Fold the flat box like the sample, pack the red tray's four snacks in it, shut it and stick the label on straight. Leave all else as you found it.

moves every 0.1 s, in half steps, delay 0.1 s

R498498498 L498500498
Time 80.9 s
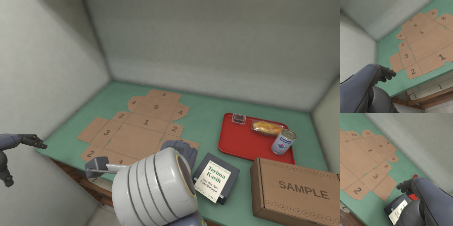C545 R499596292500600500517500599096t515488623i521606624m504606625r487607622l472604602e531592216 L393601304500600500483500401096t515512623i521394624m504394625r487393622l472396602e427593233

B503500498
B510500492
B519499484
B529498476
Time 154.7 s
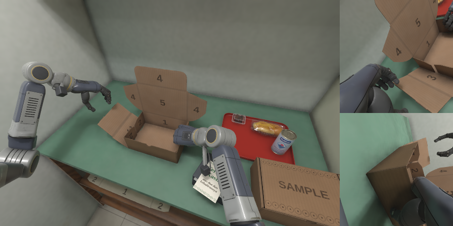C545 R509642349507584554402496519001t515540623i520557624m504555626r488555622l473555609e542613245 L419610375505600503425506434054t515487624i521419626m504419625r487418622l472416609e372614309

L499580498503506497500
Rt499519492r501498499 L536564487508518494500
L563538480513526490500
L579514476516534487500
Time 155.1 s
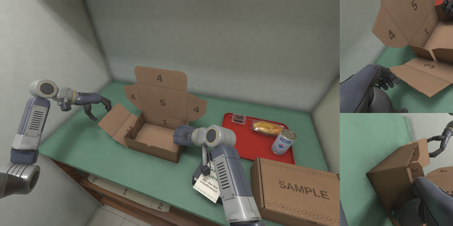C545 R509642349508584554402496519001t515540623i520557624m504555626r488555622l473555609e542613245 L417625376508600506423510437053t515487624i520419626m504419625r487418622l472416609e374622299

L578494479518540486500
L562484487518544486500
L543484495518544486500
Rr500499500 L538486497520546485500
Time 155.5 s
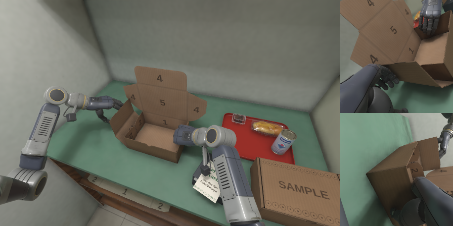C545 R509642349507584554402496519001t514540623i520557624m504555626r488555622l473555609e542613245 L434625372521597515410525464054t515487624i521419626m504419625r487418622l472416609e378625298

L540492497520546485500
L543498495521544487500
L546502496523544488500
L552508494526544489500e510490524
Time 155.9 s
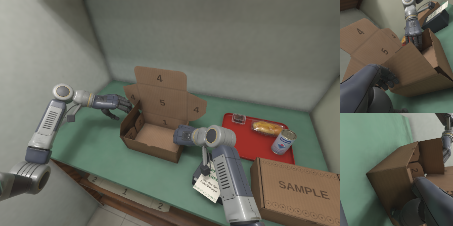C545 R509642349507584554402496519001t514540623i520557624m504555626r488555622l473555609e542613245 L443624372537591519407538501054t515487624i521419626m504419625r487418622l472416609e380623302

L555512492529540492500
L551514492526532496500
L542514491521526498500i500497500
L524510495513514499500
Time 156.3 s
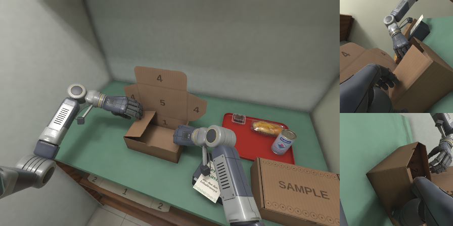C545 R509642349508584554402496519001t514540623i520557624m504555626r488555622l473555609e542613245 L455626371549584524415539536053t515487624i521420625m504419625r487418622l472416609e383621307

hold
L499498498500500500500
L499498498
Li501500500
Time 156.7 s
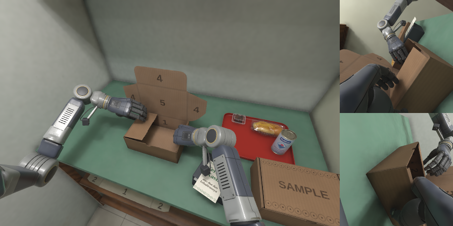C545 R509642349507584554402496519001t514540623i520557624m504555626r488555622l473555609e542613245 L458627371551582525418538543055t515488624i521418625m504419625r487418622l472416609e384621308

L501500497501500502500t500495500i501505500m500505500r500505500l500505500
L504500498506502504500i500505500
L504504500509504507500t500495500i500505500m500505500r500505500l500505500
L501514497502502510500t500496500i500505500m500505500r500505500l500505500
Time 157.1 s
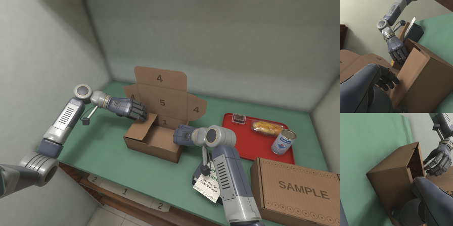C545 R509642349507584554402496519001t514540623i520557624m504555626r488555622l473555609e542613245 L459627371550583526418535545047t515484624i521421625m504423625r487422622l472420609e384621308

L500522494493498514500t500496500i500505500m500505500r500505500l500505500
L500524494490496513500i500505500m500505500r500505500l500505500
L500524494490496513500t500496500i500499500m500505500r500505500l500505500
L499526492492496512500t500496500i500498500m500505500r500505500l500505500
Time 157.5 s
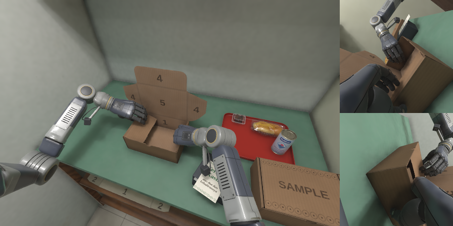C545 R509642349507584554402496519001t514540623i520557624m504555626r488555622l473555609e542613245 L459631370543587524415530543038t515480624i521425626m504428625r487427622l472426609e385620309

L497526493494498511500t500496500m501500500r500505500l500505500
L496526495492498512500t500496500m500499500r500505500l500505500
L494524496490498513500t500496500r500505500l500505500
L494524496490498513500t500496500r500501500l500505500
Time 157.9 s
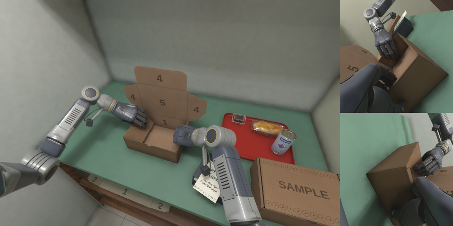C545 R509642349507584554402496519001t514540623i520557624m504555626r488555622l473555609e542613245 L458638369533593518411524539034t515475624i521423626m504429625r487434622l472433609e385620310

L493524499493496514500t500496500l500505500
L493520499493496514500t500496500l500505500
L495514498494498511500t500496500l500501500e496488510
L495510498497500508500t500496500
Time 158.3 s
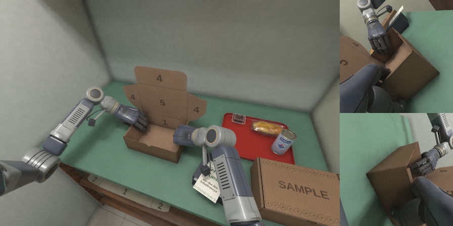C545 R509642349507584554402496519001t514540623i520557624m504555626r488555622l473555609e542613245 L456643368524596513409518536029t515471624i521423626m504430625r487434622l472437610e385619311

L493508499498500505500t500496500
Lt500496500
L496502500t500496500
L496500500499498498500t500498499i500502500m500501500r500499499l501495500
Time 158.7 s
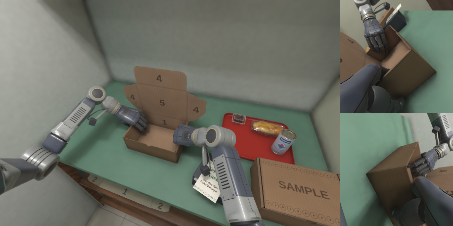C545 R508642349507584554402496519001t514541623i520557624m504556626r488555622l473555609e542613245 L455644368520597511408515536025t515466624i521423626m504430625r487433622l472435610e385617312

L496498500498498496500t502481492i500511498m501506498
Lt504467483i500520495m501511496r501503499
Lt505463478i500521494m501514495r501508498
Lt505465480m500514495
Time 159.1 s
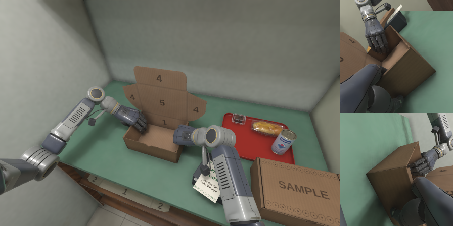C545 R509642349507584554402496519001t514541623i520557624m504556626r488555622l473555609e542613245 L454644369521597511408516536014t516460622i521430624m504431625r487431622l473431610e384618312

Lm500512496r500507498l500503499
Lt504471483m500508498r500503500l500504499
Li499511497
L505494496501500497500t503474486i499509498m500507498l500502500
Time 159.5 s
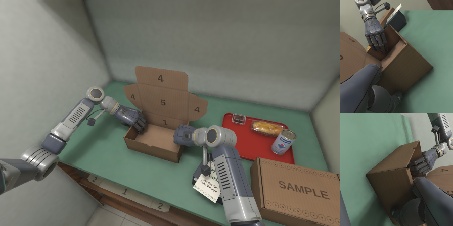C545 R509642349508584554402497520001t514540623i520556624m504555625r488555622l473555609e542613245 L454645369521597511408516535001t516454621i521438623m504438623r488437621l473433609e384618312

L506492493510500494500t502481491i499505499m500505499r500503499
L505492491522500491500t501488495i500501500m500503499r500502499
L504494490528498489500t500492497i500499500m500502499r500501500
L505492487531498487500t500495498i500497501m500501500
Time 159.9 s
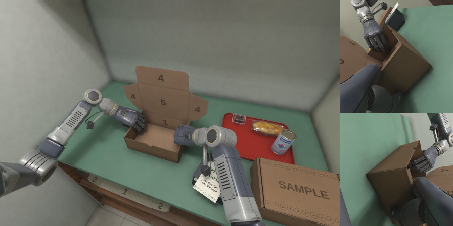C545 R509642349508584554402497520001t514540623i520556624m504555625r488555622l473555609e542613245 L454644368524595522408515537002t516455622i521438624m504438624r487438621l473435609e383620309

Rt500520491i500491497r500498499 L505492487533500486500t499496499i500496501m500499500
L506492489531500487500t499496498r500499500
L505494491528500490500t500492498i500501500m500501500r500500501
L506496493521500493500t500492498i500501500r500500501
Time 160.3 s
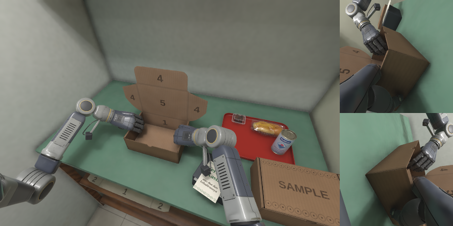C545 R509642349508584554402497519001t514540623i520556624m504555626r488555622l473555609e542613245 L454642368532585542409514539008t516459623i521434624m504437624r487437621l473435609e384627297

L504496494511500495500m500501500r500501500
Lt499493497i500499500r500502499
hold
hold
Lt500489496i500502500m500501500
